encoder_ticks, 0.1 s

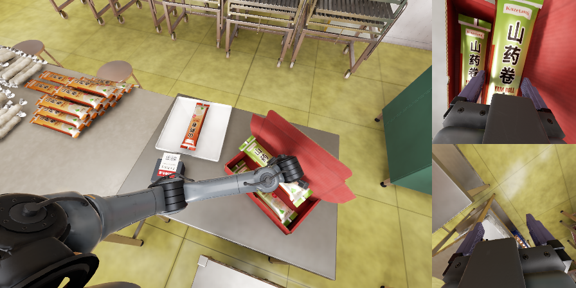R joints 92 70 -111 94 -71 -1 114, 442 -472 1008, 0 0 -100, 0 -100 0, 94. L joints 30 4 -42 76 13 -89 110, 597 88 939, 35 22 -91, 94 -13 32, 82. Torso joints 550. Base. Head 43 60. Camera 209 46 1667, 37 35 -86, 68 -73 0
3098,2841,783,3119,1240,2040,3347,94,2391,2096,1567,2915,2193,1039,3303,82,550,0,0,2048,2537,2725

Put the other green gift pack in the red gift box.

3097,2841,784,3119,1241,2041,3347,94,2406,2071,1543,2877,2212,1053,3328,79,550,0,0,2048,2537,2725
